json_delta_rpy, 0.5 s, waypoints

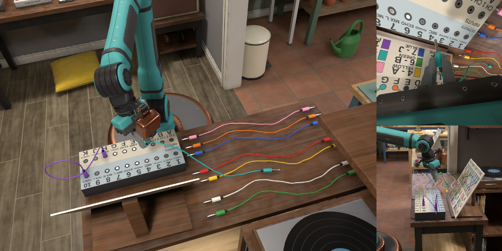R 534 71 966, 21 27 -94, -79 62 0, 12. Camera 1148 280 1726, -67 -7 -74, -5 100 -6

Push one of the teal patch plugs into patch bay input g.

{"arm": {"position": {"x": -43.3, "y": -118.3, "z": -16.0}, "rotation": {"roll": 21.4, "pitch": -16.2, "yaw": -31.1}, "grip": 0.00}}
